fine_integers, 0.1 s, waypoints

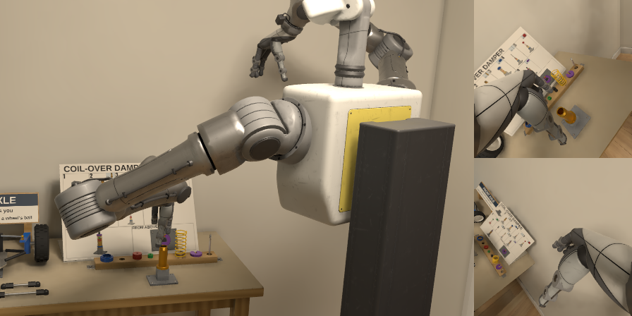R 525 -203 583, 0 0 -100, 100 0 0, 104, tips 9 -10 133, 25 112 135, 7 113 135, -11 113 131. L 551 128 135, 1 0 -100, -74 67 -1, 65, tips 9 5 135, 20 -106 136, 6 -48 93, -11 -43 71. Base. Camera -839 1092 734, 74 -64 -21, -65 -76 6
52513,-20318,58344,-22207,-22202,25,10370,876,-1001,13306,2490,11225,13492,653,11268,13534,-1139,11308,13135,55052,12783,13526,-12639,28665,-70,6541,947,475,13460,1973,-10599,13621,605,-4774,9279,-1062,-4339,7110,0,0,0

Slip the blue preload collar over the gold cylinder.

52488,-20272,58360,-22212,-22208,14,10370,877,-993,13308,2491,11221,13493,655,11266,13535,-1140,11305,13136,55050,12779,13524,-12715,28711,-15,7309,842,1017,13344,1588,-11183,13437,705,-4574,8379,-1062,-4355,7081,79,35,3
